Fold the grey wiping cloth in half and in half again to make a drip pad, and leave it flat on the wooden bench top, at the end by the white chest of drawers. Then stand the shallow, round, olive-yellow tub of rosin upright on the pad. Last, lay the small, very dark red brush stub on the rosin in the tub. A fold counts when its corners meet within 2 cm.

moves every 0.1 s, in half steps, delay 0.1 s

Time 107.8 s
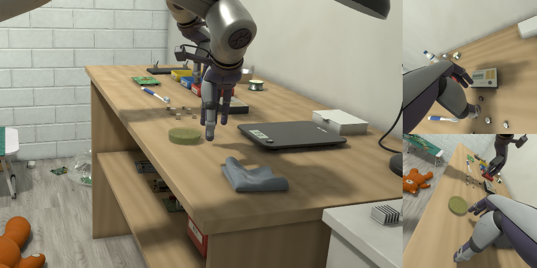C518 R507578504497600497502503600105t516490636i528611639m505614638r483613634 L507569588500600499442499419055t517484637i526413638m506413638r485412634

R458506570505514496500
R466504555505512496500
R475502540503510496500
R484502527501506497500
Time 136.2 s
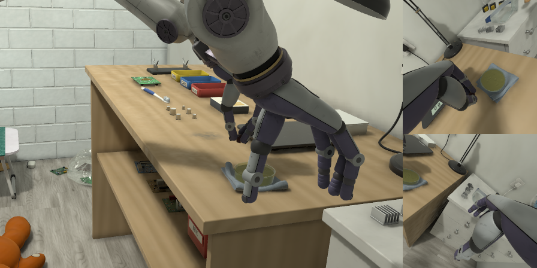C518 R532563392500600500593500537098t516494637i528608638m505608638r483609634 L525576483494600496400495504007t517462637i523441638m505437638r488444634

L514508430500500496500
L510504447500498496500
L507502464
L505502478501500497500
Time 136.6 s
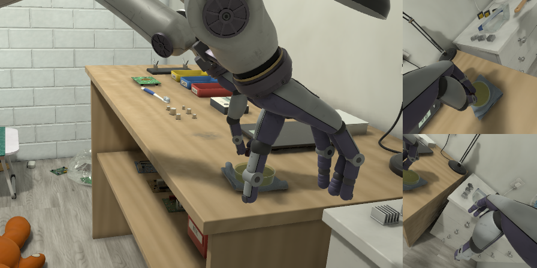C518 R532563392500600500593500537098t516494637i528608638m506608638r483609634 L528577469498600496400498503007t517462637i523441638m505437638r488444634

L502502490
hold
L500500500
hold
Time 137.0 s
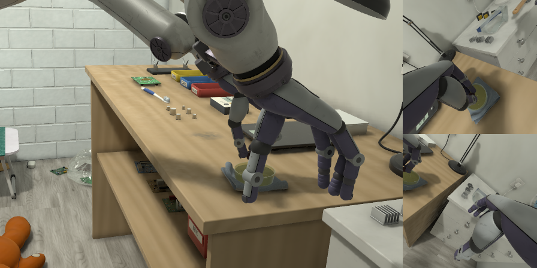C518 R532563392500600500593500537098t516494637i528608638m506608638r483609634 L528577467499600496400499503007t517462637i523441638m506437638r488444634

L500502500
L504514503
L508526503
L508528503
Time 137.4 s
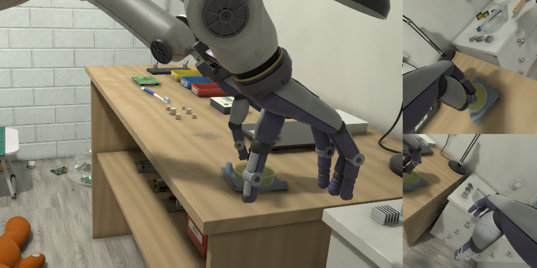C518 R532563392500600500593500537098t516494637i528608638m506608638r483609634 L529579467498600496400499504007t517462637i523441638m505437638r488444634

L508520503
L505512502
hold
hold
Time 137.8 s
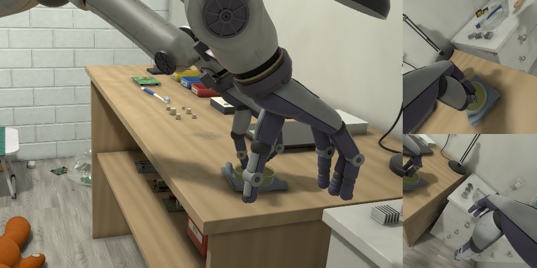C518 R532563392500600500593500537098t516494637i528608638m506608638r483609634 L530583467498600496400499504007t517462637i523441638m506437638r488444634

hold
L500502500
L500504500
L500508500
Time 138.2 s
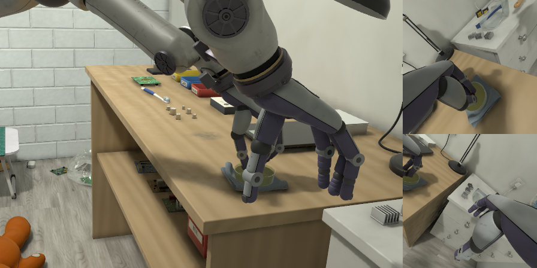C518 R532563392500600500593500537098t516494637i528608638m506608638r483609634 L530583467499600496400499504007t517462637i523441638m506437638r488444634

L500508500
L500508500
L500500500m500505497
hold
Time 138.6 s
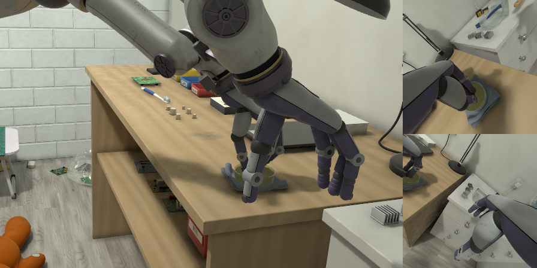C518 R532563392500600500593500537098t516494637i528608638m506608638r483609634 L530584467499600496400499504007t517462637i523441638m505438638r488444634

hold
hold
hold
hold
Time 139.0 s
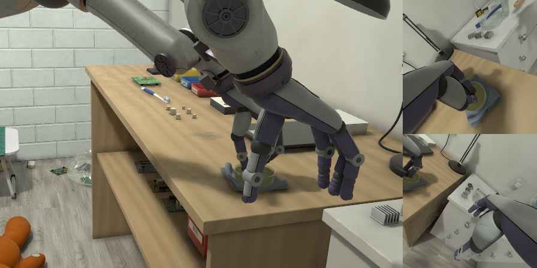C518 R532563392500600500593500537098t516494637i528608638m505608638r483609634 L530584467499600496400499504007t517462637i523441638m505438637r488444634

Lt500495499i500502499m500503499
Lt500499500i500501500m500501500
L498500501t500501500i500499500m500499500r500499500
Lt500501500i500498500m500498500r500498500
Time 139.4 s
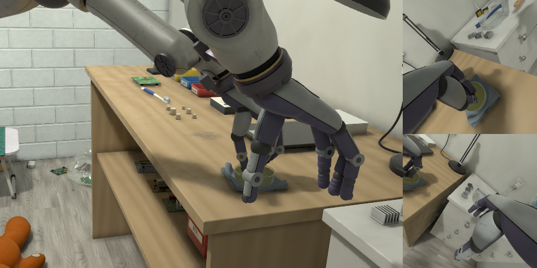C518 R532563392500600500593500537098t516494637i528608638m505608638r483609634 L530584467499600496400499504008t517463637i523441639m505437638r488444634

Lt500502500i500497500m500498500r500497500
Lt500502500i500497500m500497500r500497500
Lt500507500i501490500m500493500r499492500
Lt500505500i501490500r499486500
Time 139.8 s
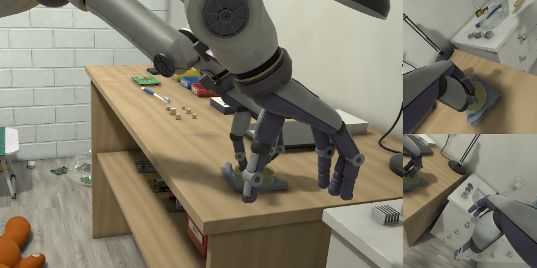C518 R532563392500600500593500537098t516494637i528608638m506608638r483609634 L530584467499600496400499504012t517465637i523438638m506435638r488441634

Lt500502500
hold
hold
hold
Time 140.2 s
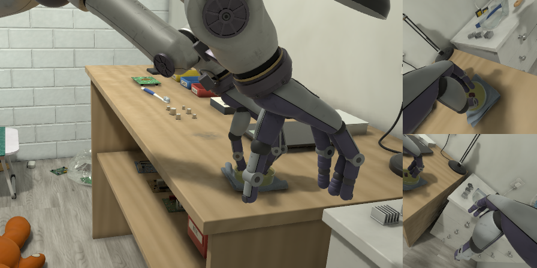C518 R532563392500600500593500537098t516494637i528608638m506608638r483609634 L530584467499600496400499504024t517469637i524428639m506429638r486428634

hold
hold
L500498500
hold
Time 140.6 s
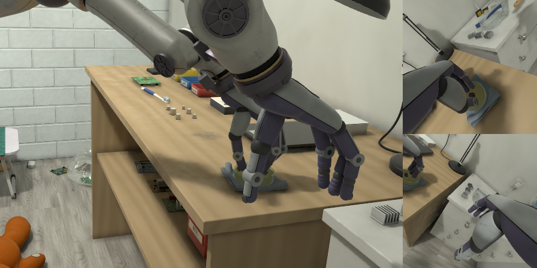C518 R532563392500600500593500537098t516494637i528608638m505608638r483609634 L530584467499600496400499504024t517469637i524428639m505429638r486427634

L502498499
L502496499
L502496499
L507494501
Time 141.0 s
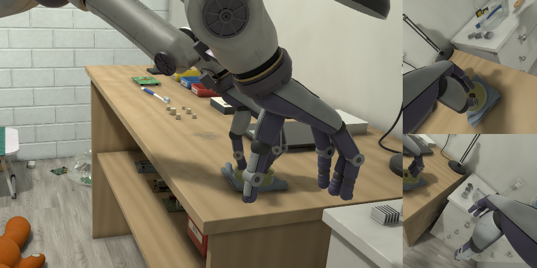C518 R532563392500600500593500537098t516494637i528608638m505608638r483609634 L530583467499600496400499504024t517469637i524428639m506429638r486427634

L513494500
L515494500
L517494499
L517494499
